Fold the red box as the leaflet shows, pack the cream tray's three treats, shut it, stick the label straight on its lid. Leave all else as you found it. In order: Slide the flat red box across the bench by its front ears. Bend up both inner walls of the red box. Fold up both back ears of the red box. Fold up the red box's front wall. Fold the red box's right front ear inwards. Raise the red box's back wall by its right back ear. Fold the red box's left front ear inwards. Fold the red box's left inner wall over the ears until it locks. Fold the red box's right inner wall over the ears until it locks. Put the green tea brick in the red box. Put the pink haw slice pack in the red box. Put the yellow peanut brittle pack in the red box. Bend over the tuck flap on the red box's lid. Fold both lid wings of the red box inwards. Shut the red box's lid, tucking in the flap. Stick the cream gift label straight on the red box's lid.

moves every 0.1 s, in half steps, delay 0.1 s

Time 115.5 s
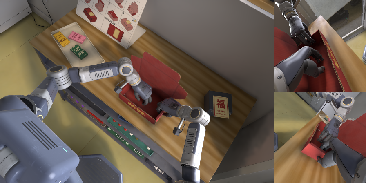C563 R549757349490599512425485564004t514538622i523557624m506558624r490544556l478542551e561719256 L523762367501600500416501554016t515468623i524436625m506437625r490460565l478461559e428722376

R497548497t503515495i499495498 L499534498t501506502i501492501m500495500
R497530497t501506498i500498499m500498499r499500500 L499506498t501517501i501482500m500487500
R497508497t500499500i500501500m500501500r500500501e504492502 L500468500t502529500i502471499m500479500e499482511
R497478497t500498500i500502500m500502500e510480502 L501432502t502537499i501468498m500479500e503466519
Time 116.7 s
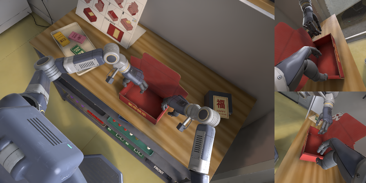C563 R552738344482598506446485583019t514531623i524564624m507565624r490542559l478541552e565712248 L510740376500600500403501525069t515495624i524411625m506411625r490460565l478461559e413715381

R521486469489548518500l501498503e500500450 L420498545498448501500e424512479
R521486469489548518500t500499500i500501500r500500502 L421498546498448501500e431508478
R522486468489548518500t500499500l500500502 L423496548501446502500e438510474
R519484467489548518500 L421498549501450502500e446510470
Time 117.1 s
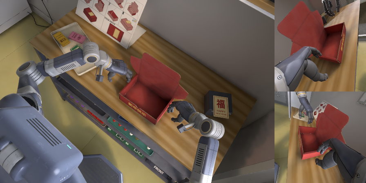C563 R556734338471596507481487597023t515528624i524566625m507566625r490542563l479538557e565713237 L492739386501600499401501485069t515495624i524411625m506411625r490460565l478461559e395719376

R519484467487548516500r500499501 L422500554500454500500e451510471
R521486469487548516500l500501501 L424504562500466500500e455506472
R521486469490544516500r500499501 L425506569500478500500e461502476
R511490480494528511500 L426508574500484500500
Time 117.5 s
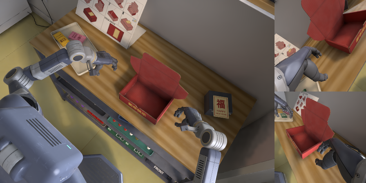C563 R561731331462592511519496598024t515527624i524567625m507567625r490541565l479539558e564711227 L475739398501600500412501453069t515495624i524411625m506411625r490460565l478461559e383721369

R503498492r500500501l500500501 L428508575501484502500
R499500498498502501500 L428508575501484502500
L428508575500486500500e481492490
L428508575500486500500e482488494
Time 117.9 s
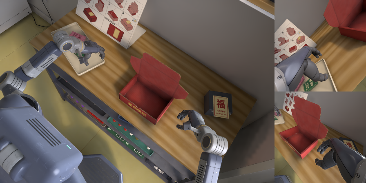C563 R563730329459590513532500595024t515527624i524567625m507567625r490540566l478539560e563710224 L460741415501600500419501442069t515495624i524411625m506411625r490460565l478461559e377722364

R499500498 L428508575501484502500e487488498
L428508575501482502500e493490501
L429514574500484500500e497492503
L446540554500488500500e502508496
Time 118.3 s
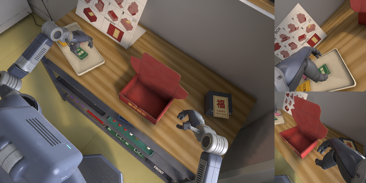C563 R563730329459590513532501595024t515527624i524567625m507567625r490540566l478539560e563710224 L444743432501600500426500433069t515495624i524411625m506411625r490460565l478461559e374719363

L465566533501492502500e505522488
L483552514
L495518504
hold
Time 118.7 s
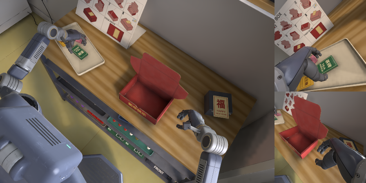C563 R562730329459590513532501595024t515527624i524567625m507567625r490540566l478539560e563710224 L435753441500600499431500428069t515495624i524411625m506411625r490460565l478461559e374722362

hold
hold
L500500497
hold
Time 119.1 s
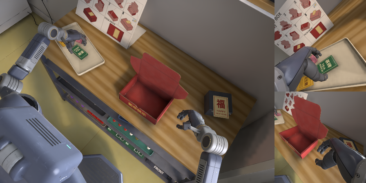C563 R563730329459590513531501595024t515527624i524567625m507567625r490540566l478539560e563710224 L435753441500600500431500428069t515495624i524411625m506411625r490460565l478461559e374722362

R500498494
hold
hold
hold
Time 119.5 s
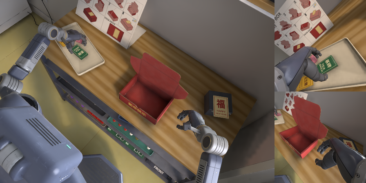C563 R563730328459590513532501595024t515527624i524567625m507567625r490540566l478539560e563710224 L435753441500600500431500428069t515495624i524411625m506411625r490460565l478461559e374722362

L497518497
L495538497
L496542498500498500500
L499534498
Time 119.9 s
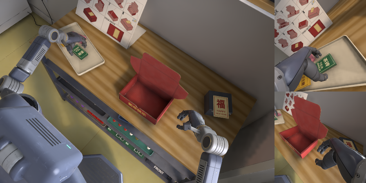C563 R563730328459590513531501595024t515527624i524567625m507567625r490540566l478539560e563710224 L435759441500600499431500428069t515495624i524411625m506411625r490460565l478461559e375724360

L500518497
hold
hold
R499500498 Lt500491500i500509500m500509500
Lt500487500i500513500m500512500
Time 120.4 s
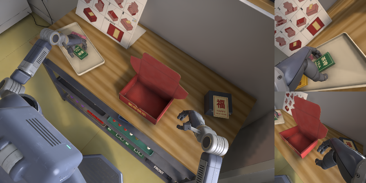C563 R563730328459590513531501595024t515527624i524567625m507567625r490540566l478539560e563710224 L435762441500600500431500427069t515495624i524411625m506411625r490460565l478461559e376726359

L499502498t500487500i500512500
Lt500499500i499500500m500499500
Lt500493500i500502500m500500499r500500499l501500499
Lt501489499i499504500m500503500r500500497l501500497
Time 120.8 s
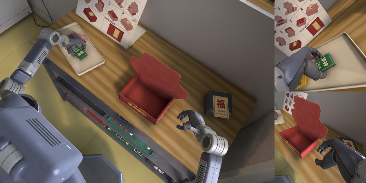C563 R563730328459590513531500595024t515527624i524567625m507567625r490540566l478539560e563710224 L435762441500600500431500427051t515487624i524421625m506421625r490460565l478461559e376726359

Lt501488499i500506500
Lt501487498i499508499m500506499r500500497
Lt501487498i499509499m500506499r500500497l501499498
L499502498l501499498
L499502498500500500500r500500497l500499498
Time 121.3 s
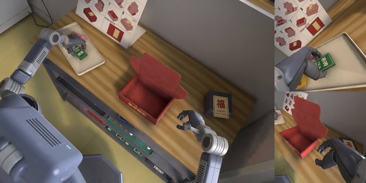C563 R563730328459590513531501595024t515527624i524567625m507567625r490540566l478539560e563710224 L435762441500600500431500428048t515484624i524421625m506421625r491460561l479461556e376726359

L500476497
L503432495r499500497l500500498e489470518
L523412480e489464520
L552432456500498500500i500508499r500499498l500499498e499480514
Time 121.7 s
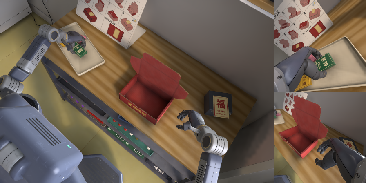C563 R563730328459590513531501595024t515527624i524567625m507567625r490540566l478539560e563710224 L436753440500600500431500427047t515484624i523422625m506421625r490460558l479460553e375724360

L576460438500496500500e512498511
L583478431500496500500e518506511
L585488430500496500500r499499499l500499499e522506513
L585490430500496500500e528504518
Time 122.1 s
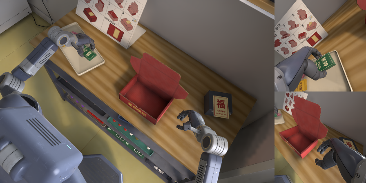C563 R563730328459590513531501595024t515527624i524567625m507567625r490540566l478539560e563710224 L452745427500600500433500426047t515484624i524422625m506421625r491459557l479459552e376722363

L585488430499496498500e538504523
L585488430r500498499e545502528
L585490430500496500500e550498531
L585490430500496500500e558494534
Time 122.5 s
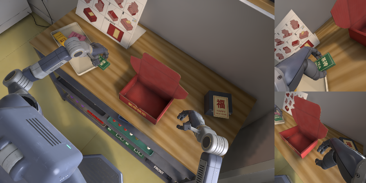C563 R563730328459590513531501595024t515527624i524567625m507567625r490540566l478539560e563710224 L471743412501600500435500424047t515484624i524422625m506421625r490457556l478458551e384723368

L585490430500496500500e567492535
L585488430e576492533
L585490430499498498500e581490530
L585494430499498498500e587488525
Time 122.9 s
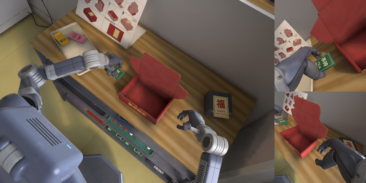C563 R563730328459590513531501595024t515527624i524567625m507567625r490540566l478539560e563710224 L490741397500600500437500422047t515484624i524422625m506421625r490457556l478458551e398721375

L583496431e592488518
L583496431e596486510
L585498430e599486505
L585498430e600486496
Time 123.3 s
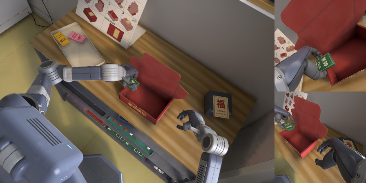C563 R563730328459590513531501595024t515527624i524567625m507567625r490540566l478539560e563710224 L509741382501600500438500422047t515484624i524422625m506421625r490457556l478458551e418719379

L579506435e590490488
L571520442e578496480
L550522457e554500483
L520512480
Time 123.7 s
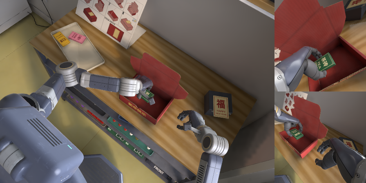C563 R563730328459590513531501595024t515527624i524567625m507567625r490540566l478539560e563710224 L526744368500600500438500422047t515484624i524422625m506421625r490457556l478458551e437716377

hold
hold
hold
hold
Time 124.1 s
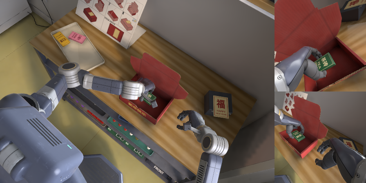C563 R563730328459590513531501595024t515527624i524567625m507567625r490540566l478539560e563710224 L527745367501600500438500422047t515484624i524422625m506421625r490457556l478458551e440717376

hold
hold
L496498501
hold
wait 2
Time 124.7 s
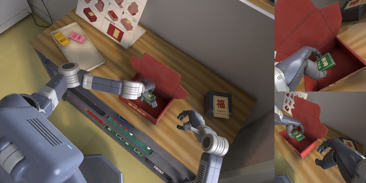C563 R563730328459590513531501595024t515527624i524567625m507567625r490540566l478539560e563710224 L527745367501600500438500422047t515484624i524422625m506421625r490457556l478458551e440717376

L500528497500496500500
L502558496
L500566497500498500500
L498560501e489522491
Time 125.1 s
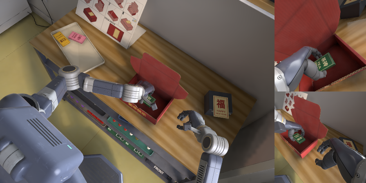C563 R563730328459590513531501595024t515527624i524567625m507567625r490540566l478539560e563710224 L528753367500600499439500421047t515484624i524422625m506421625r490457556l478458551e439720374

L497546500
L497530500
L497516500
hold
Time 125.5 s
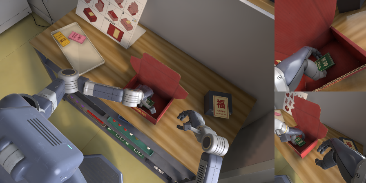C563 R563730328459590513531501595024t515527624i524567625m507567625r490540566l478539560e563710224 L528762367500600500439500421047t515484624i524422625m506421625r490457556l478458551e437724372

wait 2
Lt501490499i499506499m500505499
Lt500497500i500502500m500502500
Lt500501500i500499500m500499500
Lt500502500i500498500m500498500
Lt500503500i500496500m500496500
Lt500504500i500495500m500495500
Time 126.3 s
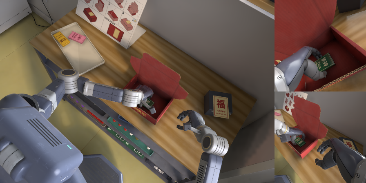C563 R563730328459590513531500595024t515527624i524567625m507567625r490540566l478539560e563710224 L528762367501600500439500421050t515486624i524421625m507420625r490457556l478458551e437724372

Lt500506500i500493500m500493500r500502504l501502502
Lt500507500i500494500m500493500l500501503
Li500495500r500502507l501502506
Lm500496501r500500504l500501505
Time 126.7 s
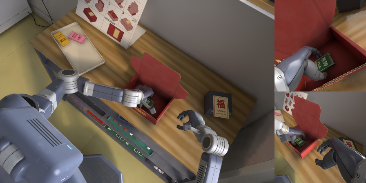C563 R563730328459590513531500595024t515527624i524567625m507567625r490540566l478539560e563710224 L528762367501600500439500421062t515491624i524415625m507414625r490458558l478460553e437724372

Lt500499500i499499500r500500503l500501502
Lt500496500i499501500m500500501r500501504l500500503
Lt501491500i500504500m500504500r500501502l501500501
Lt501486499i500507500m500507499r500500498l501499499
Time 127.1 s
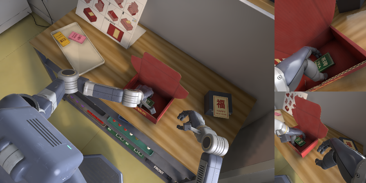C563 R563730328459590513531500595024t515527624i524567625m507567625r490540566l478539560e563710224 L528762367501600500439500421065t515493624i523412625m507412625r490459563l478461557e437724372

Lt500502500i500501500m500502500r500500501l500500501
L499492498t499509500i500496500m500497500
L499454498t499514500i500493500r500500502l500500502
L494412500t500507500i500496500r500500501l501500501e517462517
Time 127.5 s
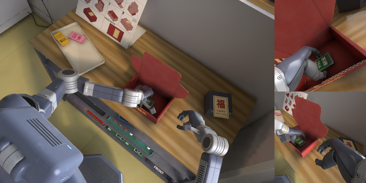C563 R563730328459590513531501595024t515527624i524567625m507567625r490540566l478539560e563710224 L528762367500600500439500421059t515489624i523415625m507415625r490460565l478461559e437724372

L478400508t500502500e505456525
L460412521t500499500e484466524
L436448539e449488520
L416482556e416506516
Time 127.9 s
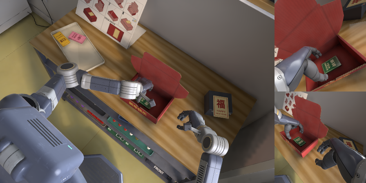C563 R563730328459590513531500595024t515527624i524567625m507567625r490540566l478539560e563710224 L524743369501600500439500421070t515496624i524411625m507412625r490460566l479461560e437717377

L406498562e402516508
L405500561e399516499
L409500560e403514491
L410500561e406512486
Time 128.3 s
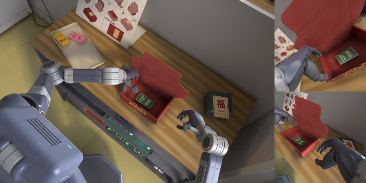C563 R563730328459590513531501595024t515527624i524567625m507567625r490540566l478539560e563710224 L505741382501600500439500421069t515496624i524411625m507412625r490460566l479461560e417719379

L413498567e412510481
L418500573e422506477
L423500576e432502476
L426500579500498500500e442498479
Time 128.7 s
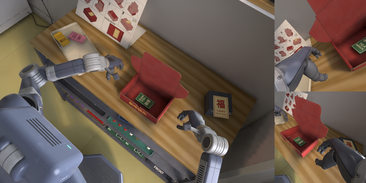C563 R563730328459590513532500595024t515527624i524567625m507567625r490540566l478539560e563710224 L486741397501600499439500421069t515496624i524411625m507412625r490460566l479461560e397722374

L427500581500494500500e453498482
L428502583503492500500e460496484
L430502584503492500500e471494488
L430502584500490500500e478490493
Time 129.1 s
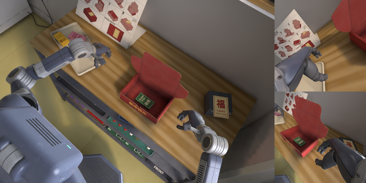C563 R563730328459590513532501595024t515527624i524567625m507567625r490540566l478539560e563710224 L470741415501600500442500419069t515496624i524411625m507412625r490460566l479461560e386721370

L430502584500490500500e482488497
L431502583500492500500e487486500
L431502583500492500500e494486505
L431502583503490500500e495484507
